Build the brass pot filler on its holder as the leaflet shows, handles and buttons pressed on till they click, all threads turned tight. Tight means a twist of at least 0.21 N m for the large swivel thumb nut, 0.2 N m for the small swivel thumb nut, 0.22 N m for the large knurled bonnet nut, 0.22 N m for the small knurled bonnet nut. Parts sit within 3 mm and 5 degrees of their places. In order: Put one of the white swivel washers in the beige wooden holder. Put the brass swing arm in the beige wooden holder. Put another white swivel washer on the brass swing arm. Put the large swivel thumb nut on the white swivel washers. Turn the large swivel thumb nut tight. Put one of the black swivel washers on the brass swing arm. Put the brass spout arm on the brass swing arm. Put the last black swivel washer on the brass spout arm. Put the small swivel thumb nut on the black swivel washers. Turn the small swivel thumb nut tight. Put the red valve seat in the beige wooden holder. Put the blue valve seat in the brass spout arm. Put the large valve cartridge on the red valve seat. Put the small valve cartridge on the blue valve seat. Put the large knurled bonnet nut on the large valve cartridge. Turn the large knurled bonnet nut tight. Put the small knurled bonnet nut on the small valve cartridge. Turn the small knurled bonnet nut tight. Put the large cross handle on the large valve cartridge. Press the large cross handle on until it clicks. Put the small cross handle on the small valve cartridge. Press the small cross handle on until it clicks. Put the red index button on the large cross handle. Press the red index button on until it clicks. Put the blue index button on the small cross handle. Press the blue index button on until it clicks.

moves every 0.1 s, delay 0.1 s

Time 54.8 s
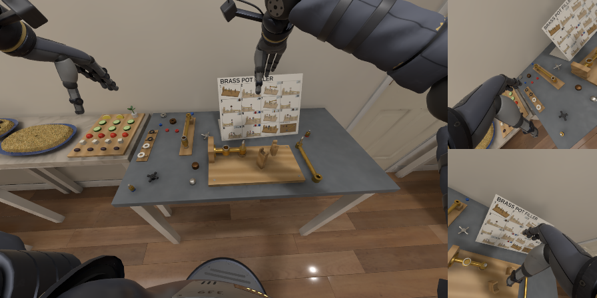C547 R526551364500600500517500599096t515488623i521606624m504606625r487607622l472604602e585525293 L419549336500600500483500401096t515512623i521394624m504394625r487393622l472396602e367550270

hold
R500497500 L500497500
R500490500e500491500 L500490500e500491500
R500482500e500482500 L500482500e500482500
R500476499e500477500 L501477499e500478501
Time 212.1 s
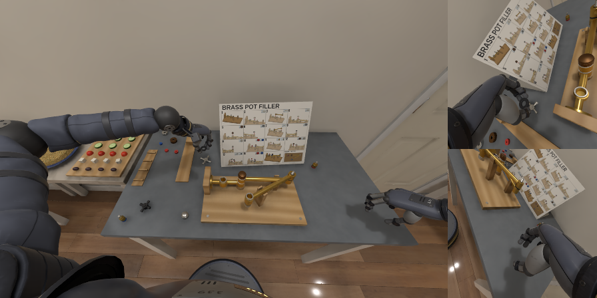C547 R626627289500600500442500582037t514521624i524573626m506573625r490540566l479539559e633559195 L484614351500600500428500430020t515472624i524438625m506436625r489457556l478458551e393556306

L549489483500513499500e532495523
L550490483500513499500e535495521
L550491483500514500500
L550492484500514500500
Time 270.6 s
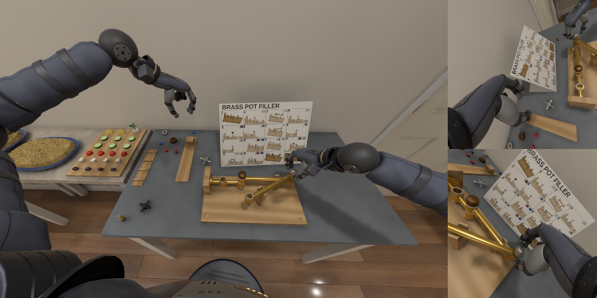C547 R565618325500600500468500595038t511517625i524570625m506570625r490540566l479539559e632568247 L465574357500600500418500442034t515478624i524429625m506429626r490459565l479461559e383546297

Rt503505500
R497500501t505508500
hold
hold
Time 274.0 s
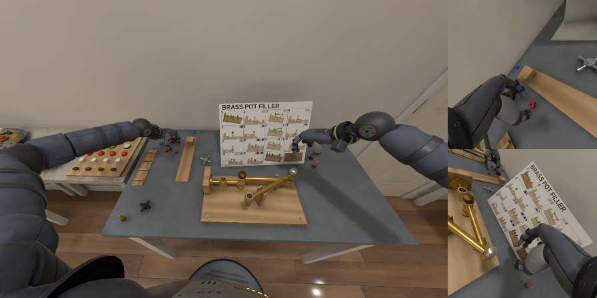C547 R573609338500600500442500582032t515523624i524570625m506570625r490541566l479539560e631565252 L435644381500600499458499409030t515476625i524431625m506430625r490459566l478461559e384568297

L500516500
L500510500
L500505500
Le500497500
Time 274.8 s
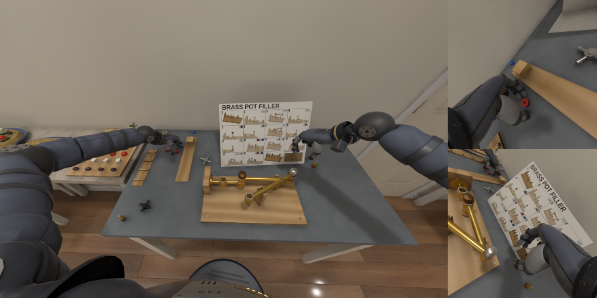C547 R573609338500600500442500582032t515523624i524570625m506570625r490541566l479539560e631565252 L435651381500600499458499409028t515475625i524432625m506432625r490459566l478461559e386570298

Lt500494499i500504500m500505500
L500501500t500494499i500504500
Lt500495500i500504500m500505500
Li500504500m500505500
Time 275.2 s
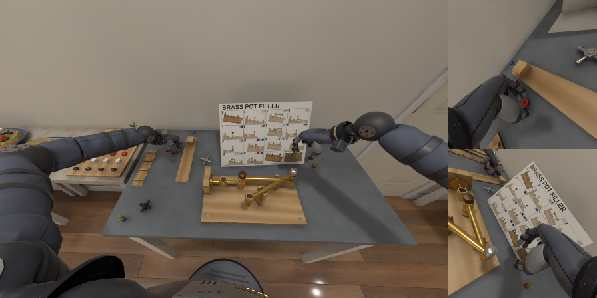C547 R573609338500600500442500582032t515523624i524570625m506570625r490541566l479539560e631565252 L435651381500600499458499409017t514469624i524437625m506437625r490459566l478461559e386570298

Lt501501500i500505500m500505500
Lt501495498i500502499m500502499r500500499
Lt502489497i499503499m499503498r500500497l501500498
Lt502483495i499504498m499504497
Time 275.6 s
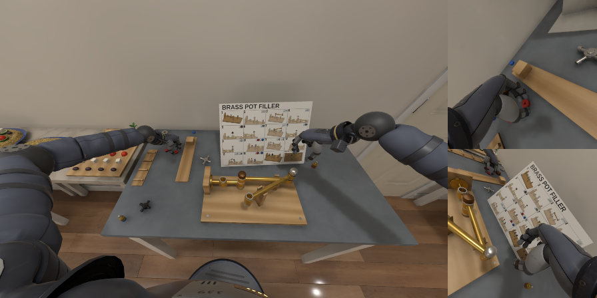C547 R573609338500600500442500582032t515523624i524570625m506570625r490541566l479539560e631565252 L435651381500600499458499409015t515470625i524440625m507440625r490459566l478461559e386570298

Lr500500497l501499497
Li499507498m500506498r500500497
Ll501500498
Lt501487496r500500497l500500498
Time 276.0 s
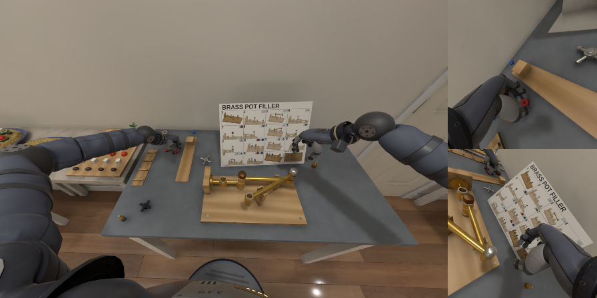C547 R573609338500600500442500582032t515523624i524570625m506570625r490541566l479539560e631565252 L435651381500600500458499409013t515467624i524439625m506440625r490459562l479460556e386570298

L500500500m500507497l500500498
L500494500
L501488500r500499497l500499498
L507483497501501499500
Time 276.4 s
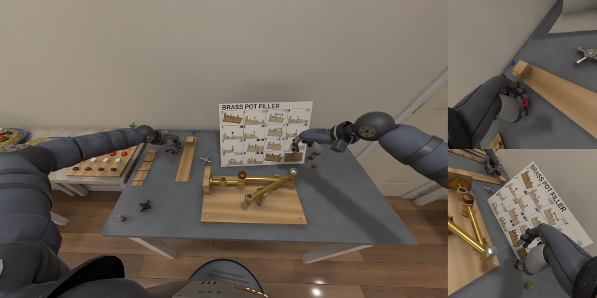C547 R573609338500600500442500582032t515523624i524570625m506570625r490541566l479539560e631565252 L435648381500600499458499409013t515467624i524439625m506440625r490459559l479460554e385569297

L515480493501502500500
L525476488500504500500r500499498l500499498
L533474483499506500500
L538473480500508500500
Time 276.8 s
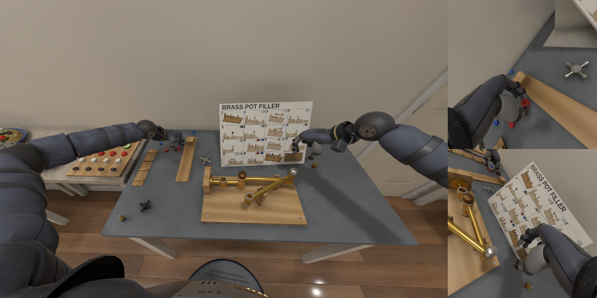C547 R573609338500600500442500582032t515523624i524570625m506570625r490541566l479539560e631565252 L445638376500600500453500412013t515467624i524439625m506440625r490458556l478458551e384566297

L539473477500509500500e501489503
L538474475500510500500e502489504
L538476474499510500500e503491505
L537478472499510500500
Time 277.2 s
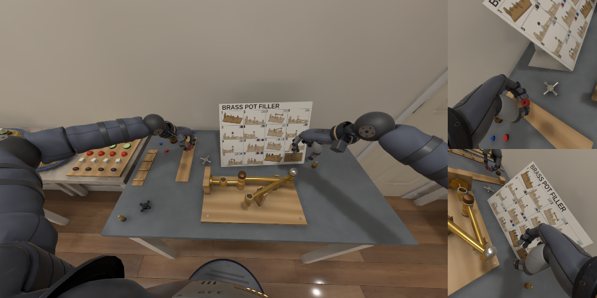C547 R573609338500600500442500582032t515523624i524570625m506570625r490541566l479539560e631565252 L462627365500600500441500419013t515467624i524439625m506440625r490458556l478458551e385562298

L537480470499511500500
L537483467500512499500
L536488465500513499500
L535492464500513500500
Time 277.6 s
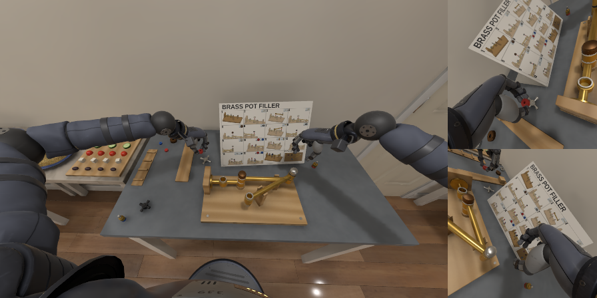C547 R573608338500600500442500582032t515523624i524570625m506570625r490541566l479539560e631565252 L478619351500600500427500431013t515467624i524439625m506440625r490458556l478458551e387560301

L535497463499513500500e512499511
L534505462499513500500e514502512
L532512464500513500500e515507512
L526518470500510500500e516511511
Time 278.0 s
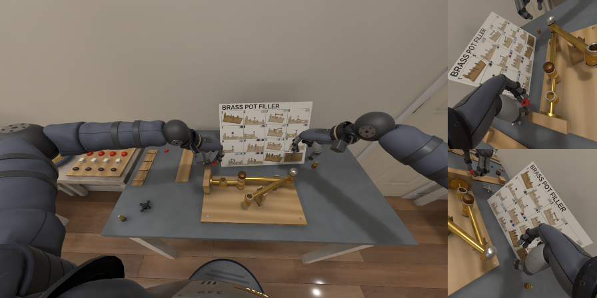C547 R573609338500600500442500582032t515523624i524570625m506570625r490541566l479539560e631565252 L492621335500600500415500447013t515467624i524439625m506440625r490458556l478458551e393562306

L519521478500507500500
L511520487500504499500
L505516494
L501509498500501500500
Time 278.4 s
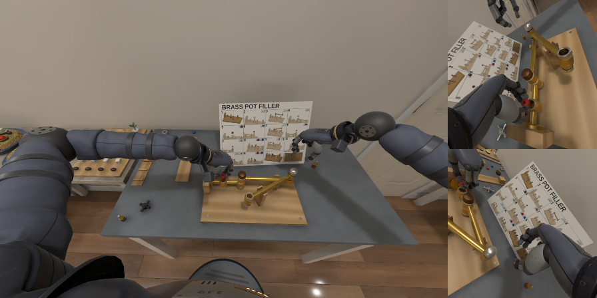C547 R573609338500600500442500582032t515523624i524570625m506570625r490541566l479539560e631565252 L498629328500600500412500453013t515467624i524439625m506440625r490458556l478458551e397567308

L500503499
L500501500500500500500
hold
hold
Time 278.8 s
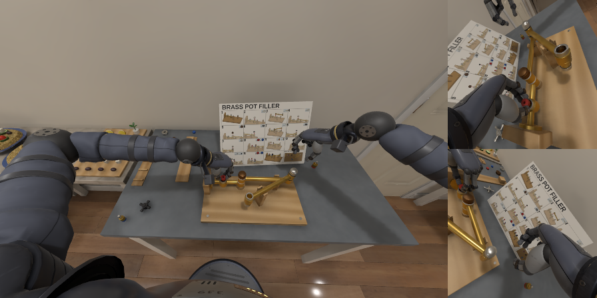C547 R573609338500600500442500582032t515523624i524570625m506570625r490541566l479539560e631565252 L498631328500600500412500453013t515467624i524439625m506440625r490458556l478458551e398567308

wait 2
L500501500
L500503499
L500504499
L500504500
L500503500
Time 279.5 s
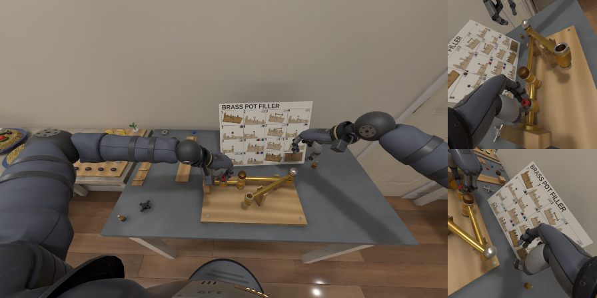C547 R573609338500600500442500582032t515523624i524570625m506570625r490541566l479539560e631565252 L498632328500600500412500453013t515467624i524439625m506440625r490458556l478458551e398568308

hold
hold
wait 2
Lt500493499i499504499m500503499
Lt501500500i500501500m500501500
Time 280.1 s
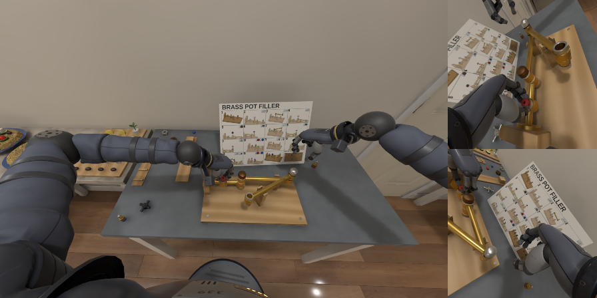C547 R573609338500600500442500582032t515523624i524570625m506570625r490541566l479539560e631565252 L498632328500600500412500453013t515467624i524439625m506440625r490458556l478458551e398569308

Lt500501500i500498500m500498500
Lt500502499i500497500m500497500
Lt500503500i500496500m500496500
Lt500504500i500495500m500495500r500501502l500501501
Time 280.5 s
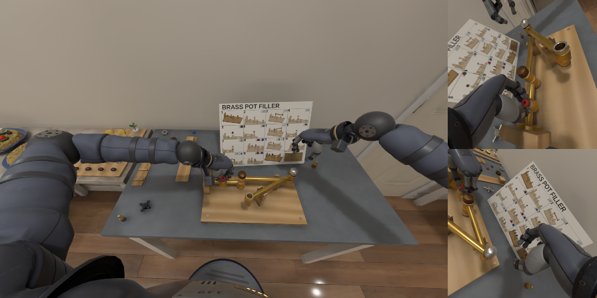C547 R573609338500600500442500582032t515523624i524570625m506570625r490541566l479539560e631565252 L498632328500600500412500453018t515470624i524437625m506437625r490458556l478458551e398569308

Lr500503503l501503503
Lr500501506l500501504
Ll500501503
Lr500500504l500499504
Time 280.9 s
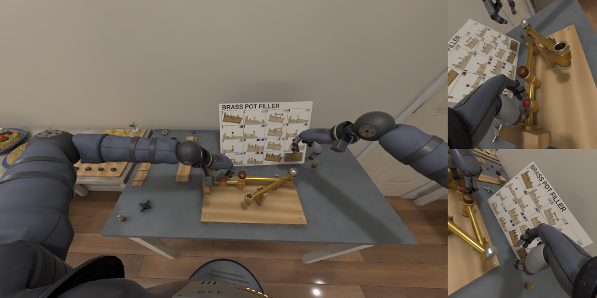C547 R573609338500600500442500582032t515523624i524570625m506570625r490541566l479539560e631565252 L498632328500600500412500453025t515473624i524433625m506433625r490460561l478460554e398569308

Lr500500502l501501504
Lr500500502l501501504
Lr500500502
Lr500500502
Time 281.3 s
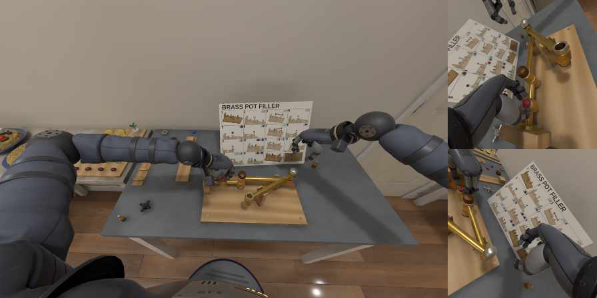C547 R573609338500600500442500582032t515523624i524570625m506570625r490541566l479539560e631565252 L498632328500600500412500453026t514473624i524433625m506433625r490460565l479461559e398569308

Lr500500502
L500497500t501499500i499501500m500501500
L500492500t501493499i499504499m500503499r500499500l500500499
L500489500t500497500i500504500m500503500r500499500l500500501
L500490499t500495499i500503499m500502499l500499500
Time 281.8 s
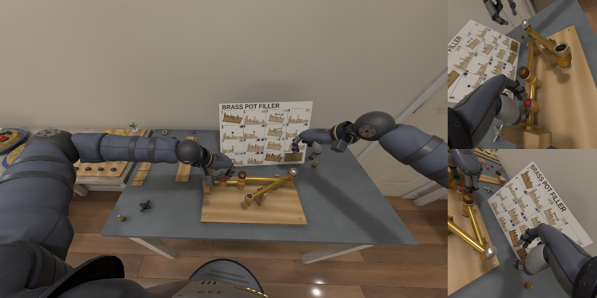C547 R573609338500600500442500582032t515523624i524570625m506570625r490541566l479539560e631565252 L498630328500600500412500453020t515470624i523435625m506435625r490460566l479461559e398567308

L501493502t501489497i499505499m500505498r500500498l500499498
L503497507t500499500i500501500m500501500r500501500l501500500
L504501510t501494498i500503499m500503499r500500499l500500499
L503505509t499506502i501499501m500499502r500500501l500501501
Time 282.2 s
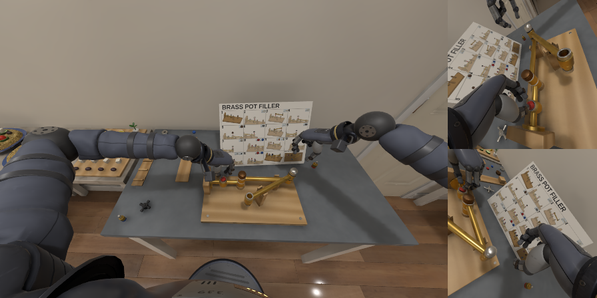C547 R573609338500600500442500582032t515523624i524570625m506570625r490541566l479539560e631565252 L499628330500600500412500453011t516464623i523439625m506438624r490460565l479461559e399566309

L502508506t500498500i500501500m500501500
L501510502t501491498i499504499m500504499r500500497l500500498
L501507499t500503501i500499501m500500501r500500501l500500501
L502503497i500498501m500498501
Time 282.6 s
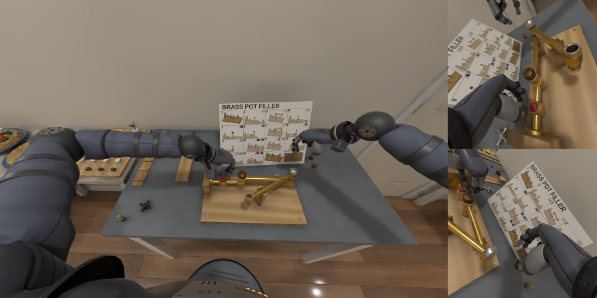C547 R573609338500600500442500582032t515523624i524570625m506570625r490541566l479539560e631565252 L500631332500600500412500453004t516460622i523441624m506440624r490459564l478461558e400568310

L504501496m500497501
L504500496
L504500495
L504501495t501502500
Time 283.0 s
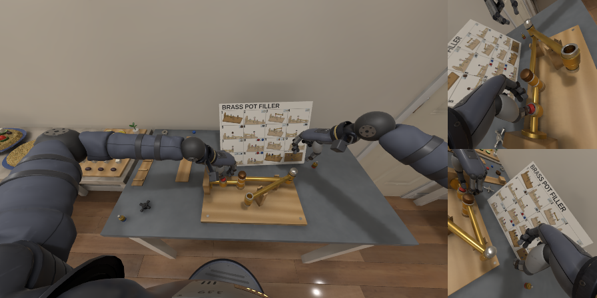C547 R573609338500600500442500582032t515523624i524570625m506570625r490541566l479539560e631565252 L501632330500600500412500453015t513467624i523438625m506438625r490460566l478461560e401569310

L504501495
L504501494t504502501
L504502494t506502501
Lt508502501
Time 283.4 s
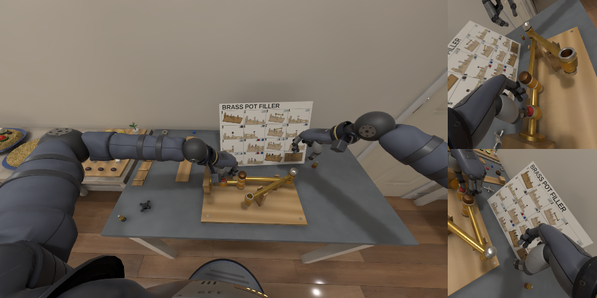C547 R573609338500600500442500582032t515523624i524570625m506570625r490541566l479539560e631565252 L503631329500600501412500453016t509468624i523438625m506438625r490460566l478461560e402569311

L501499497t510506501i500496500m500496500e501497501
L501494497t512506501e499494501
L501491497t511508501e499493501
L500491498e499496500
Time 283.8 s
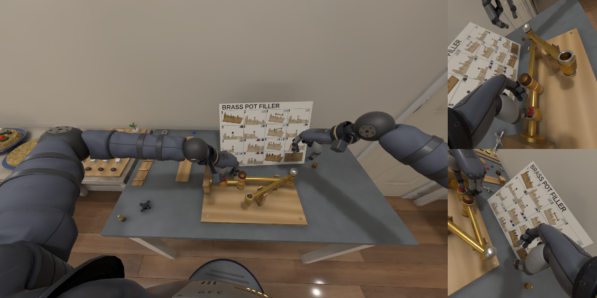C547 R573609338500600500442500582032t515523624i524570625m506570625r490541566l479539560e631565252 L503630328500600500412500453023t518473624i523435625m506434625r490460566l478461560e402567311

L499492500t497500500e500496500
L499496501t495497500
Lt495497500
hold
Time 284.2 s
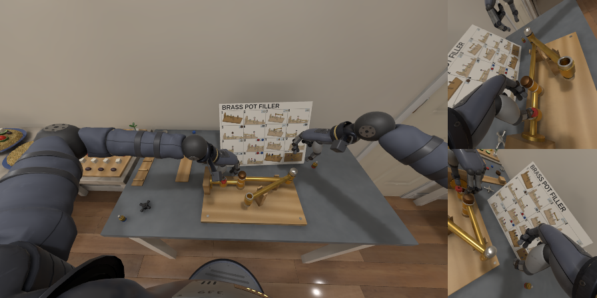C547 R573609338500600500442500582032t515523624i524570625m506570625r490541566l479539560e631565252 L503627328500600500412500453025t517474625i523434626m506434625r490460566l478461560e402566311

hold
hold
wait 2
L497504497
L494508494
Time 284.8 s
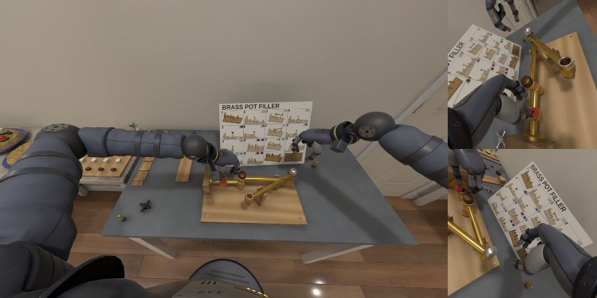C547 R573609338500600500442500582032t515523624i524570625m506570625r490541566l479539560e631565252 L503627328500600500412500453024t515473625i523434626m506434625r490460566l478461560e402567311

L495510495
L498510499
L500507502
L500505505
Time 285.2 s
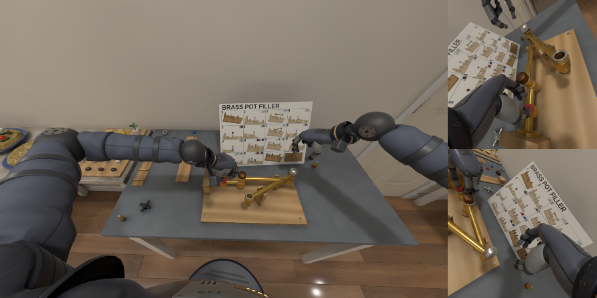C547 R573609338500600500442500582032t515523624i524570625m506570625r490541566l479539560e631565252 L502631327500600500412500453024t515473624i523434626m506434625r490460566l478461560e401568310

L500505507
L500505507t499500500
L500505506
L501502505
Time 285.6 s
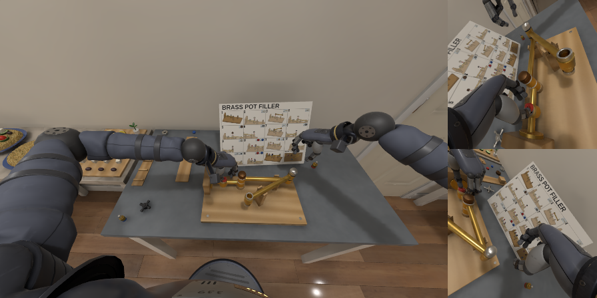C547 R573609338500600500442500582032t515523624i524570625m506570625r490541566l479539560e631565252 L502632329500600500412500453024t514473624i523434626m506434625r490460566l478461560e401568310

L501500505
L502500505t501498500
L501500504
L500499502
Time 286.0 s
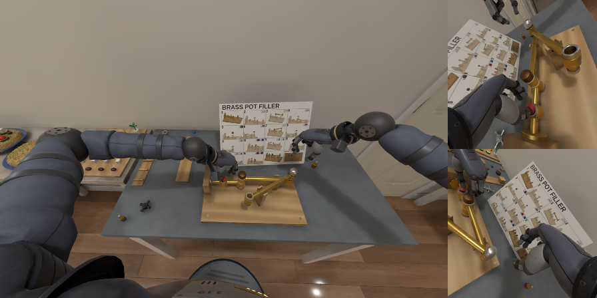C547 R573609338500600500442500582032t515523624i524570625m506570625r490541566l479539560e631565252 L502632331500600500412500453025t514474625i523434626m506434625r490460566l478461560e402568311

L500494501
L500490500t501497499
L500489500t501499500
L500491500
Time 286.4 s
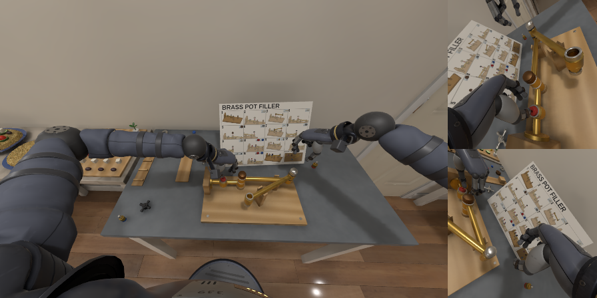C547 R573609338500600500442500582032t515523624i524570625m506570625r490541566l479539560e631565252 L502629332500600500412500453023t515472624i523434626m506434625r490460566l478461560e402567311

L500494499t500501500
hold
L500499500
hold
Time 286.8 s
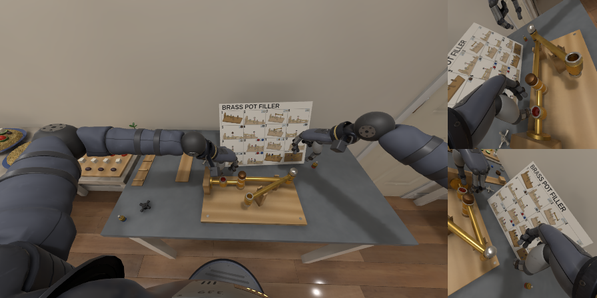C547 R573609338500600500442500582032t515523624i524570625m506570625r490541566l479539560e631565252 L502627332500600500412500453024t515473624i523434626m506434625r490460566l478461560e401566311

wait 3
L499493501t500501500i500499500m500499500
L495486504500499500500
L484486511500497500500
L473489518500495500500e480489488
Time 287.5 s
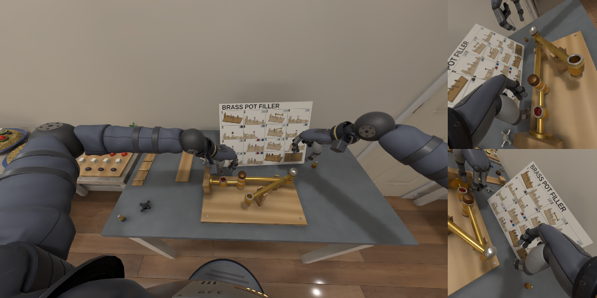C547 R573609338500600500442500582032t515523624i524570625m506570625r490541566l479539560e631565252 L500623333500600500412500452025t515473624i523433626m506433625r490460566l478461560e399564310

L463492525500493500500e476488484
L457494529500492500500
L455497530499492500500
L456499530500491500500
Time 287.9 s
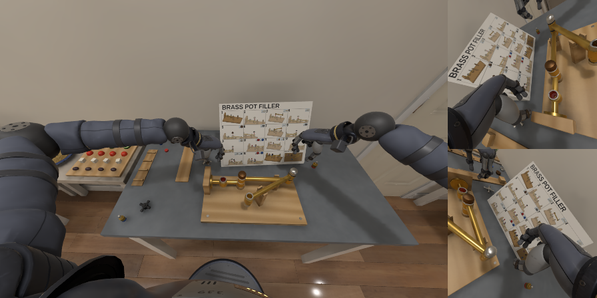C547 R573609338500600500442500582032t515523624i524570625m506570625r490541566l479539560e631565252 L484620344500600500418500443026t515474624i523433626m506433625r490460566l478461560e388560302

L455502530500490500500
L455504529500490500500
L455505529500490500500
L455506529500490500500e491497490
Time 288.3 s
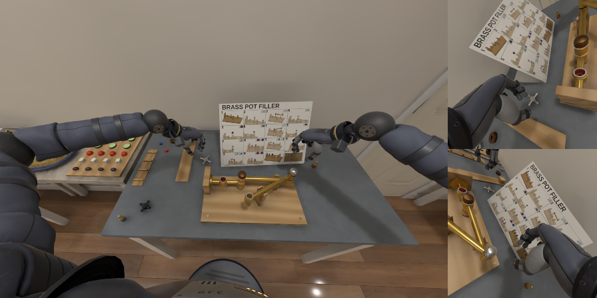C547 R573609338500600500442500582032t515523624i524570625m506570625r490541566l479539560e631565252 L465621358501600500427500432026t515474624i523433626m506433625r490460566l478461560e381560295

L455509529500490501500
L456510530501489501500
L456512529500489500500
L456512529500489500500
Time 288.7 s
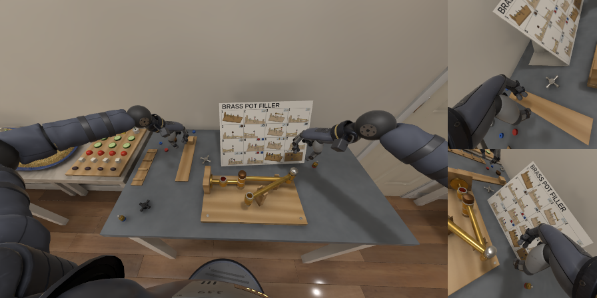C547 R573608338500600500442500582032t515523624i524570625m506570625r490541566l479539560e631565252 L445624371500600500439500421026t515474624i523433626m506433625r490460566l478461560e379560292

L457513529500489500500
L458515529501489500500
L459516530501489501500e508506509
L461516530500489501500e511505511
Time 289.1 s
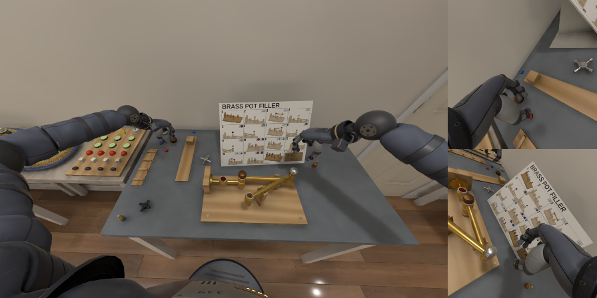C547 R573608338500600500443500582032t515523624i524570625m506570625r490541566l479539560e631565252 L426631384501600500453500412026t515474624i523433626m506433625r490460566l478461560e381563294

L465515527500491500500e513507514
L471515523501493500500
L480511517501494501500
L488509510500496501500
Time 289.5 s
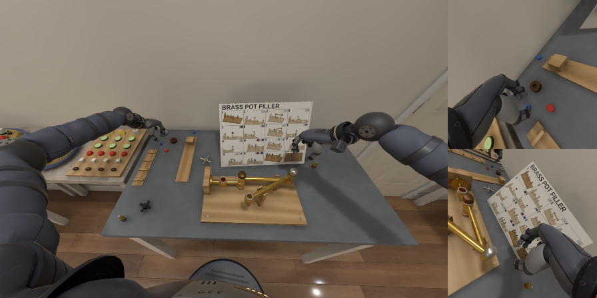C547 R573609338500600500443500582032t515523624i524570625m506570625r490541566l479539560e631565252 L412638395501600500465500407026t515474624i523433626m506433625r490460566l478461560e386567299

L494504505
L498502502
hold
hold
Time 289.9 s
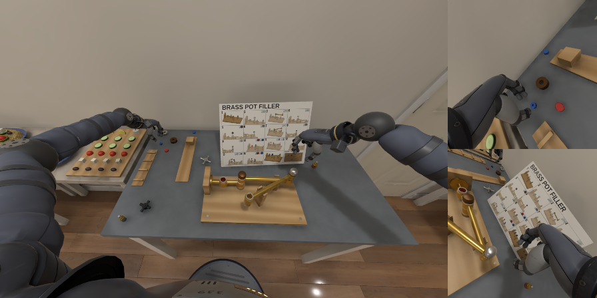C547 R573609338500600500443500582032t515523624i524570625m506570625r490541566l479539560e631565252 L410640397500600500467500406026t515474624i523433626m506433625r490460566l478461560e388568300

hold
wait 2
L500508499
L501517499
L501522500
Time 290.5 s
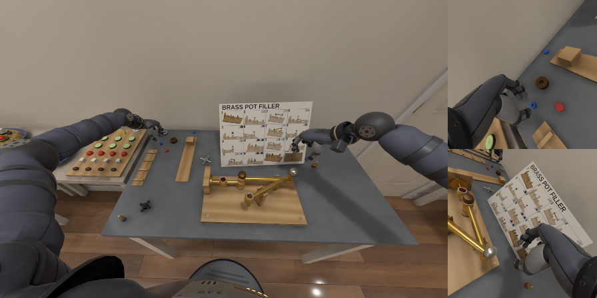C547 R573609338500600500442500582032t515523624i524570625m506570625r490541566l479539560e631565252 L410642397500600499467499406026t515474624i523433626m506433625r490460566l478461560e389570301

L500521500
L500516500
L500511500
hold
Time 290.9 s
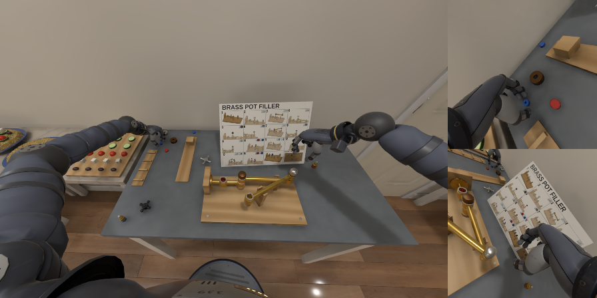C547 R573609338500600500442500582032t515523624i524570625m506570625r490541566l479539560e631565252 L410650397500600500467500406026t515474624i523433626m506433625r490460566l478461560e391574301

hold
Lt500496500i500504500m500504500
Lt500495500i500505500m500505500
Li500505500
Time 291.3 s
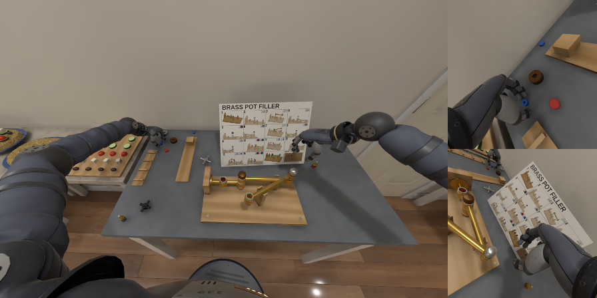C547 R573609338500600500442500582032t515523624i524570625m506570625r490541566l479539560e631565252 L410651397500600500467500406023t515472624i523434626m506435625r490460566l478461560e391574302

Lt500496500i500506500m500505500
Lt500496500i500506500m500505500
L499502499500500500500i500507499m500505500
Lt499496500i500507499m500505500
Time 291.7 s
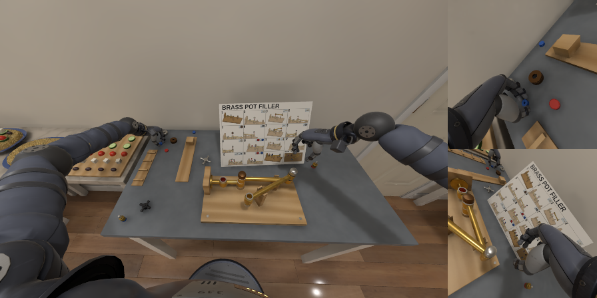C547 R573609338500600500442500582032t515523624i524570625m506570625r490541566l479539560e631565252 L410651397500600500467500406012t516467624i524440626m506440625r490460566l478461560e391574302

Lt499501500m500500499
Lt500495499i499503499m500502499r500500499l501500499
Lt501489496i499505498m499505497r500500497l501500497
Lt502484495i498506497m499507497
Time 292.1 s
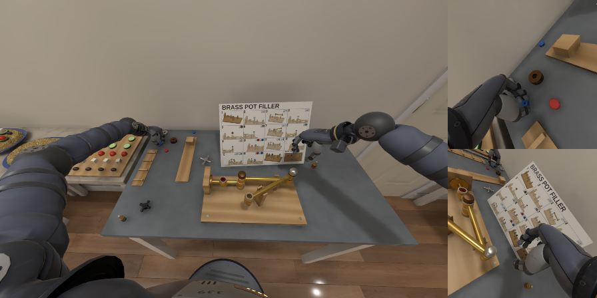C547 R573609338500600500442500582032t515523624i524570625m506570625r490541566l479539560e631565252 L410651397500600500467500406010t515467625i524443626m507441625r490460566l479461559e391574302

Lr500500497
Li498508497m500507497r500500497l501499497
hold
Lr500500497
